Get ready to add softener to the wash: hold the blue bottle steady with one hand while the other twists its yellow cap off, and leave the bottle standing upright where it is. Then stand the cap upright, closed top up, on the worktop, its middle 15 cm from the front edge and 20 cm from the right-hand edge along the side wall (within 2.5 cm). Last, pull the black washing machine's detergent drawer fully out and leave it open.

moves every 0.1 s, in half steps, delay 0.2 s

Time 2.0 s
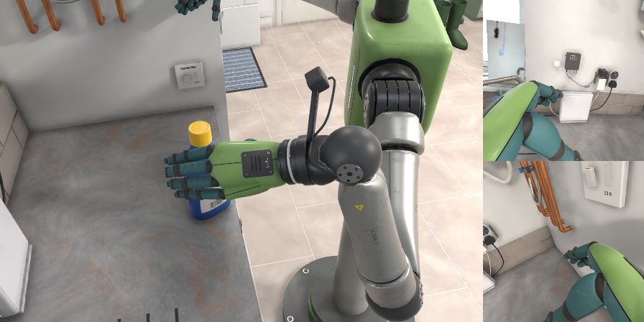C542 R466614521455565438418498558096t515488623i521606624m504606625r487607622l472604602e528629605 L480608372448562559585533540096t515512623i521394624m504394625r487393622l472396602e555668349

hold
R496502485501498499500t500505501i500495501m500495500r500495500l500497502 L494512509501508499500
R488504461506498497500 L483530520504518493500
R479508430511496494500t500504501i500495501m500495500r500495500l500497502 L469552534508532489500
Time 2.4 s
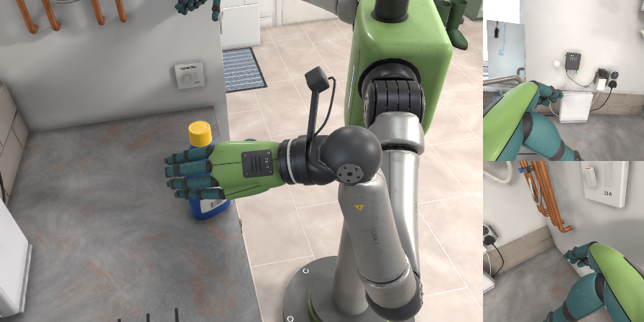C542 R466614520455565438418498558096t515488623i521605624m504606625r487606622l472604602e528629605 L480608372449562559586533539096t515512623i521394624m504394625r487393622l472396602e555668349

R473512401517494491500t500503501i500499500m500499500r500496500l500497502 L458572551508546486500
R469514386520492488500t500509502i500496501m500499500e419462402 L453584560511552483500
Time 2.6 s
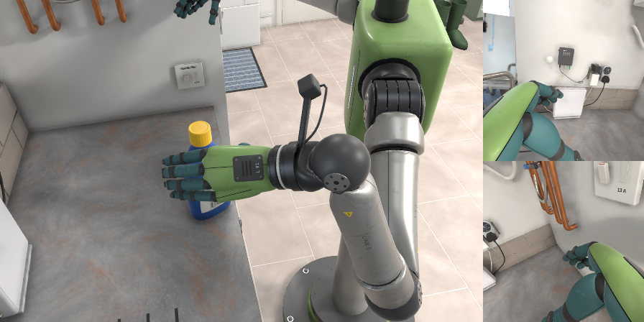C542 R464615515457567440418498557093t515493624i521601625m504602625r488602622l472602604e525628602 L478612375456563564590530532096t515512623i521394624m504394625r487393622l472396602e555669349

R467514382520492488500t500502500i500499500m500498500r500499500e429458395 L450590563512554481500
R472514383518492490500t500504500i500498500e441462392 L450588566513554484500
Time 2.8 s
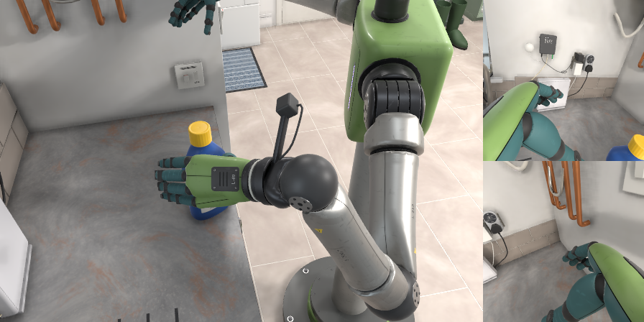C542 R462616503462573443416498554091t515494625i521599626m504601625r488599622l472599605e516625593 L474621382473562573596523515096t515512623i521394624m504394625r487393622l472396602e554670351

R477516383518492490500t500511501i500494501m500496500e450466390 L450586566513554484500
R490518384521492490500t500501500i500499500m500499500e466446394 L450588566511554483500
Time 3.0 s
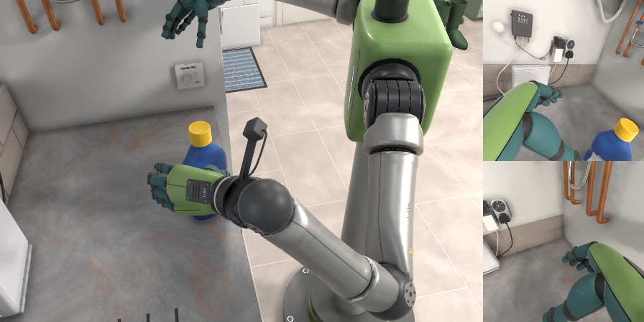C542 R458618490467578448414498551086t515498625i521598626m504600625r488599622l472598606e509620581 L469631389494560580599516496096t515512623i521394624m504394625r487393622l472396602e553671351

R505522383521490490500t500494499i500502499e477440394 L450590566511554483500e425494522
R521524387520490488500i500504499e489438397 L453588566511552483500e406512545
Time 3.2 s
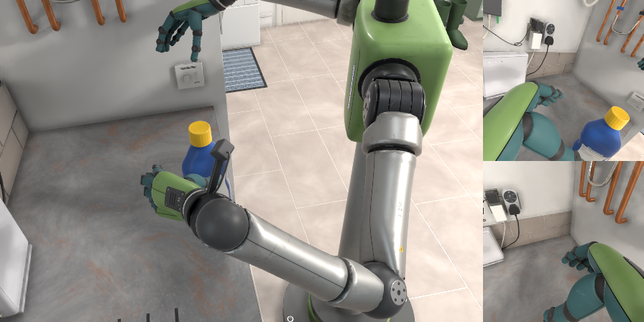C542 R456620478472583453412498548077t515504626i521594626m504598625r488599622l472598606e503616569 L464640397515556582596510476096t515512623i521394624m504394625r487393622l472396602e549670351

R531526388521490487500e499438393 L450590571511554483500e392522568
R538526392522490488500e510432392 L451588570511552483500
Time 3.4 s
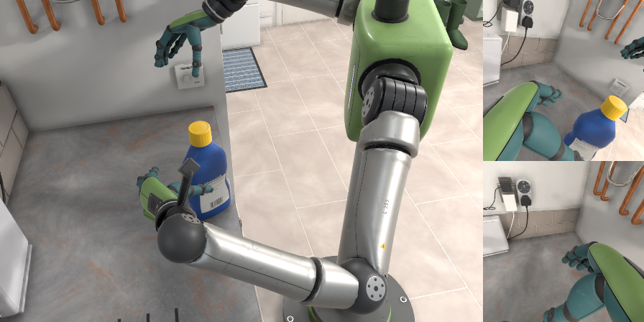C542 R458623465477588459410498544084t515498625i521597626m504598625r488599622l472598606e501609557 L460650403535551579590506457096t515512623i521394624m504394625r487393622l472396602e541669353

R540526399521490490500e524428395 L454582567511550483500
R533520418515492490500e528436411 L464568557507542487500
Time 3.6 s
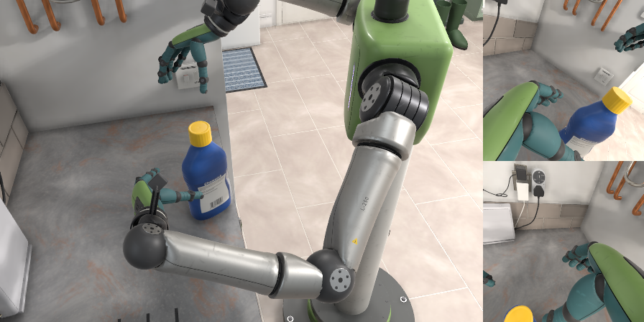C542 R462626453483592466409499541087t515496625i521598625m504598625r488599622l472598606e501603545 L455659411554544572580502439096t515512623i521394624m504394625r487393622l472396602e529671360

R525514440510496493500e526454433 L474550544506530491500e436486557
R514508466506498497500e516476460 L485528524503516494500e465482527
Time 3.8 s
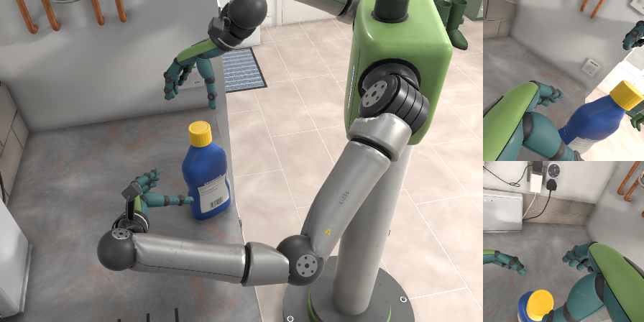C542 R467629443488595472407499538087t515496625i521598625m504598625r488599622l472598606e503595533 L451668417569537563567501426096t515512623i521394624m504394625r487393622l472396602e517673370

R505502486e507490484 L494510509501506499500
hold
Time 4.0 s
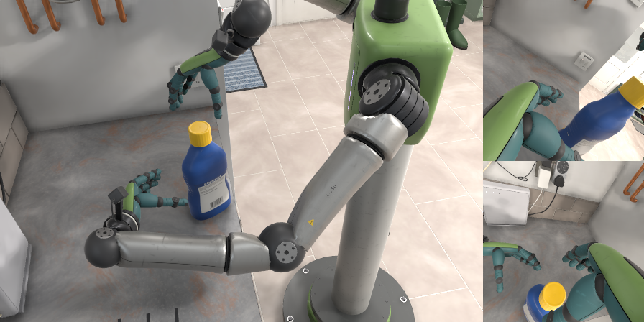C542 R469630437490596475407500537087t515496625i521598625m504598625r488599622l472598606e506589525 L448672421575534556560500420096t515512623i521394624m504394625r487393622l472396602e509671377

L501500499499500501500
Rm500499500l500499500 Lm500501500r500501500
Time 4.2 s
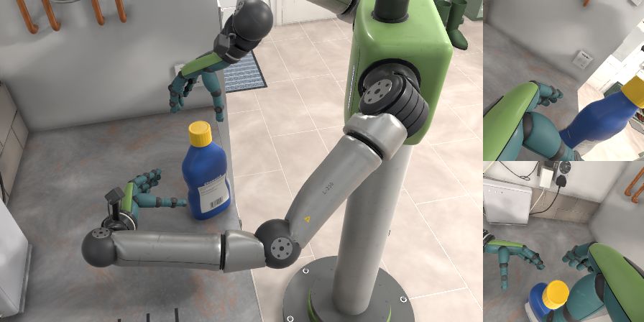C542 R469630436491597476407500536087t515496625i521598625m504598625r488599622l472598606e507588523 L448673421576534555558500419096t515512623i521394624m504394625r487393622l472396602e507670378

R499508504t500504500i500495500m500495500r500495500l500495502 L510504510t500496501i500505501m500505500r500505500l500503502
R499520513l500495502 L526510531r500505500
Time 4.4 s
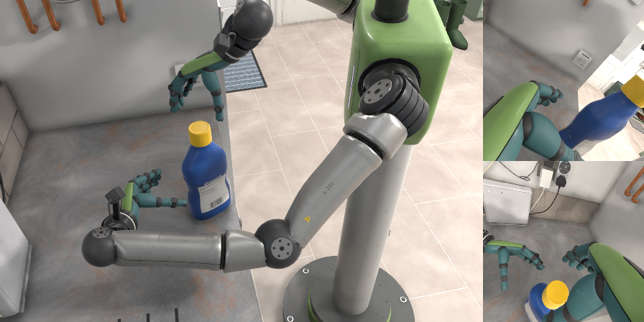C542 R469630437491597476407500536087t515496625i521598625m504598625r488599622l472597606e507588523 L448673421576534555558500419096t515512623i521394624m504394625r487393622l472396602e507670378

R497534514t500504500i500495500m500495500r500495500l500494502 L543516545t500496501i500505501m500505500r500505500l500503502
R499542510t500504500i500495500m500495500r500495500l500495501 L557520550t500493500i500505500m500505500r500505500l500504502
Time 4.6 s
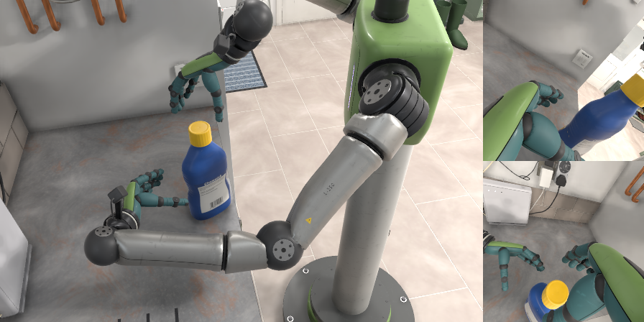C542 R469631437491597476407500536082t515498625i521595625m504595625r488596622l473592608e507588524 L450673423576534555558500419096t515510624i521398625m504397625r488397622l472397603e508671378

R500546506t500504500i500495500m500495500r500495500l500497500 L561522549t500494500i500505500m500505500r500505500
R500542503t500503500i500495500m500495500r500495500l499501499 L560520544t500495500i500504500m500505500r500505500l500503501
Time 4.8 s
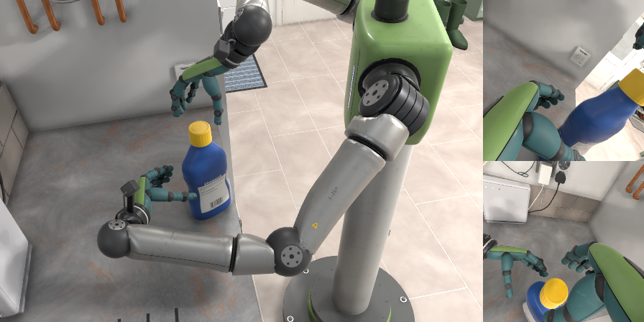C542 R469636439490597476407500536077t515500625i521592625m504592625r488593622l473587610e506590526 L455675429576535555558500419092t515507624i521400626m504400625r488399622l472399604e512675377

R500536500t500503500i500495500m500495500r500495500l499503498 L549516533t500495500i500504500m500505500r500505500
R501524499t500503500i500495500m500495500r500495500l499503498 L534512522t500494500i500505500m500505500r500505500
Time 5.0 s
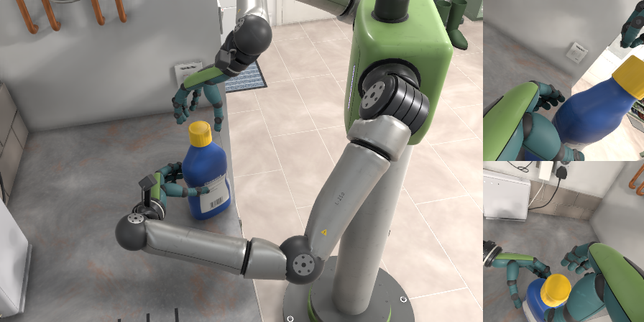C542 R469641439490597476407500536070t515503625i521589625m504589625r488590622l474583611e505592526 L462678434576535555558500419083t515502624i521404625m504403625r488403622l472402606e518679375

R500514500t500503500i500495500m500495500r500495500l499503498 L520508514t500495500i500504500m500505500r500505500l500504502
Rt500504500i500495500m500495500r500495500l499508498 Lt500495500i500504500m500505500r500505500l501509504
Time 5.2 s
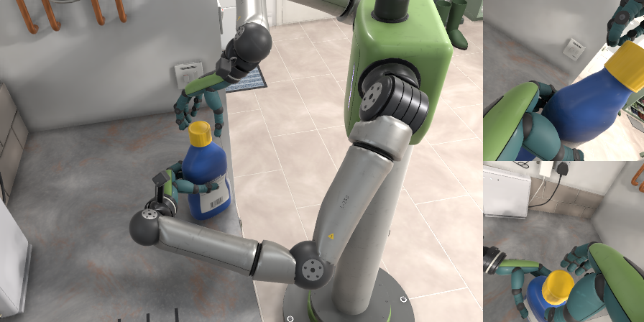C542 R469644439491597476407500536066t515505625i521585625m504586625r488586622l473582611e504594526 L467679437576535555558500419077t515499624i521407626m504406625r488406622l472403606e523682373

Rt500504500i500495500m500495500r500495500 Lt500495500i500505500m500505500r500505500l501513503
R500500500t500504500i500495500m500495500r500495500 Lt500495500m500505500r500505500l500509501
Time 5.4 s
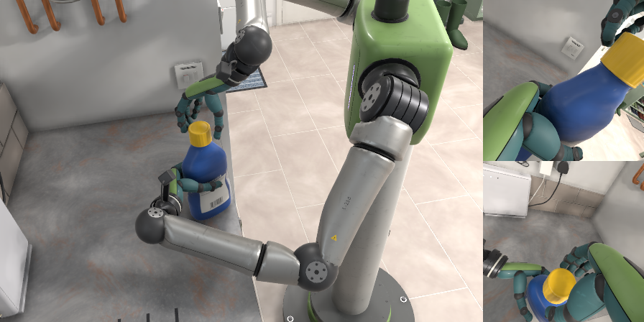C542 R469645439490597476407500536061t515506625i521582625m504582625r488583622l473582611e503595526 L468680439576534555558500419071t515496624i521410625m504410625r488410622l472405607e525683373

Rt500504500i500495500m500495500r500495500 Lt500495500i500504500m500505500r500505500l500504500
Rt500504500i500495500m500495500r500495500 Lt500496500i500505500m500505500r500505500l500504500
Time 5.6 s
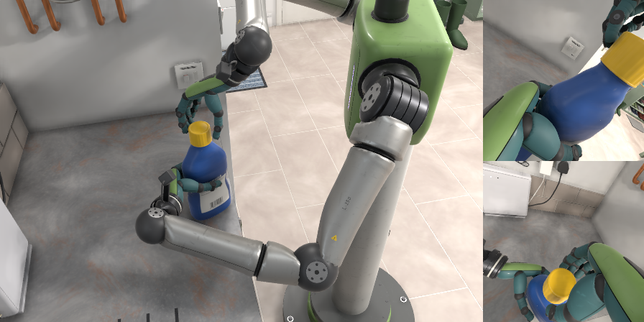C542 R469645439490597476407500536055t515509625i521579625m504579625r488580622l472589609e503595526 L468680439576534555559500419065t515493624i521413625m504413625r488413622l473415610e525683373

Rt500504500i500501500m500499500r500495500 Lt500501500i500505500m500505500r500505500l500505500
Rt500505500i500501500m500501500r500495500 Li500505500m500505500r500505500
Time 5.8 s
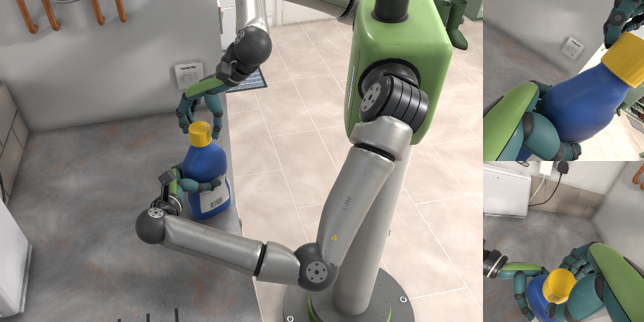C542 R469645439490597476407500536050t515511625i521577626m504577625r488577622l472590609e503595526 L468680439576534555558500419060t515491624i521415625m504416625r488416622l472416609e525683373

Rt500504500r500495500 Lt500498500i500501500m499500500r500504500l500499500
Rt500505500r500495500 Lt501480498i500507499m500503499r500502500l500501500
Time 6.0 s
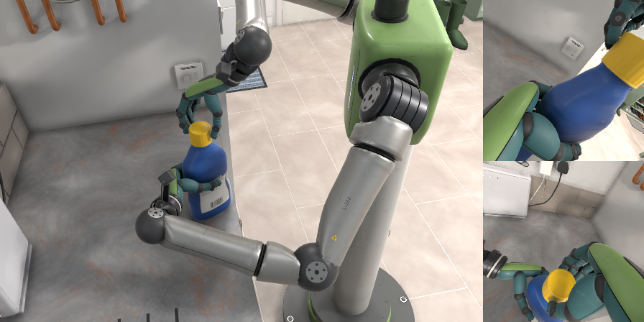C542 R469645439490597476407500536048t515514625i521577626m504576626r488574622l472590609e503595526 L468680439576534555559500419059t515492624i521418626m504418625r488419622l473420609e525683373

Rt500508499i500495499m500497499r499500500 Lt502464494i500515498m500507499r500503500
Rt502523495i500486498m500492498r500502500l500499500 Lt503457489i500521497m501511498r500505499
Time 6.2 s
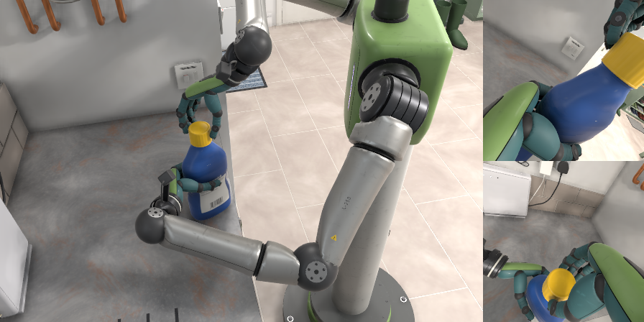C542 R469645439491597476407500536047t515516625i521578626m504577626r488570622l472590609e503595526 L468680439576534555558500419058t515492624i521418626m504419625r488420622l472419609e525683373

Rt503536488i499478495m500488497 Li499521496r500506499l500503500
R500500500500492500500t504538487i499478495m500487497l500498501 Lt503457488i499524496m500514497
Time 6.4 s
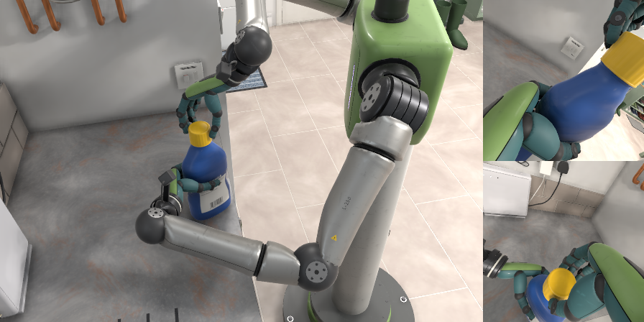C542 R469645439491597476407500536044t515518625i521577625m504577625r487570622l472590609e503595526 L468680439576534555558500419055t515489624i521418625m504419625r488419622l473420609e525683373

R500500500500482500500t504538486i499475494m501485496r500498500l500497501e499498518 Lt503458488
R499500501500468500500e498502534 Ll500504500
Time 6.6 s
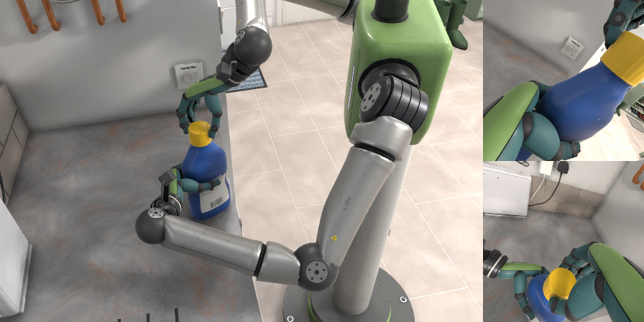C542 R469645439491597476407500536041t515520624i521577625m504577625r488571622l472589609e503595526 L468680439576534555558500419054t515488624i521418625m504419625r487419622l472420609e525683373

R497500500501452499500t502538486l500499500e492512548
R497500500501436499500t499538486e488526561
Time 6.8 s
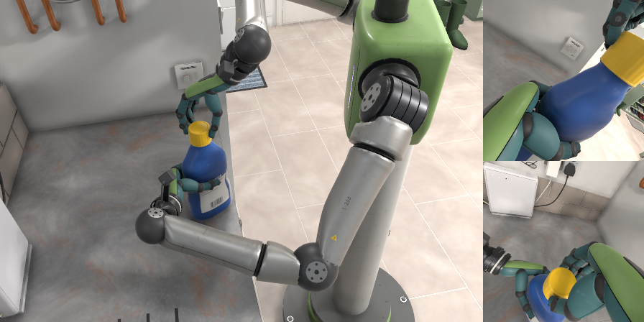C542 R469645439493597475404500528041t518520624i521577625m504576625r488570622l472587610e503595528 L468680439576534555558501419054t515489625i520419625m504419625r487420621l472421609e525683373

R497500500500422497500e487538568
R499500499500412497500t491538486m501489498e487548565
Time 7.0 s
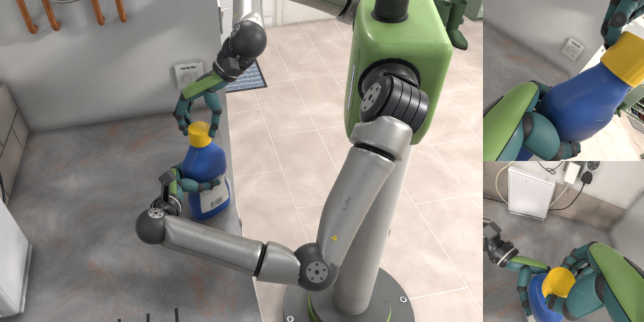C542 R469645440498597475400500508040t523520624i520577625m504574625r488569622l472586610e502596533 L468680439576534556559501419054t516489625i520419625m503420625r487420621l472421609e525683373

R499500499500410497500
R499502499500410497500t492538486m501488497l500499500
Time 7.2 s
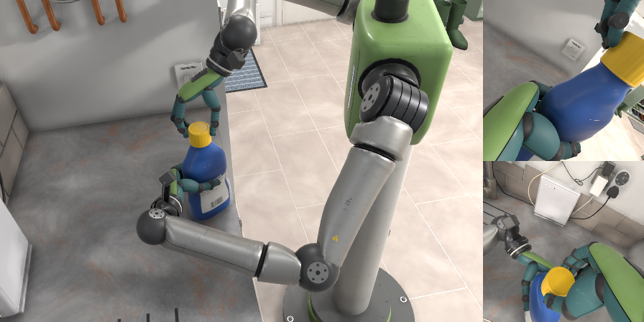C542 R469645440505597476402500479040t524520624i519577625m503574624r488569622l472587610e501600540 L468680439575534556559501420054t516489625i520419625m503420625r487420621l472421609e525684373

R494504500500412497500m501485496
R494504500501412499500
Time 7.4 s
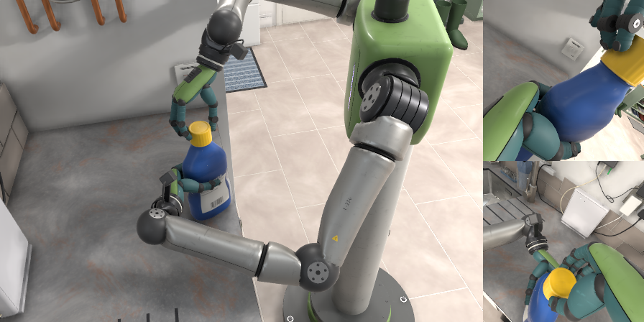C542 R469645439513597478415500447041t514520624i521576625m504577626r488569622l472587610e500605545 L468680439576534556559501419054t516489625i520419625m503420625r487420621l472421609e525684373

R496506499501410499500t504537487i499476494m501484495l500499500e491536463
R499506499501422499500e497500455
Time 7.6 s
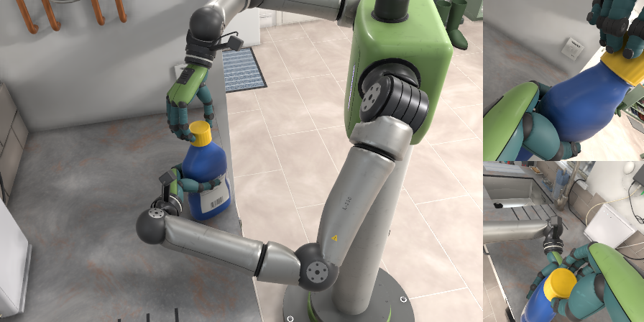C542 R469645439520597483437500423041t512520624i521576625m504577626r488569622l472586610e498612546 L468680439576534555559501419054t516489625i520419625m503420625r487420621l472421609e525683373

R499506499503442500500e501484456
R499506501503464500500e501488467
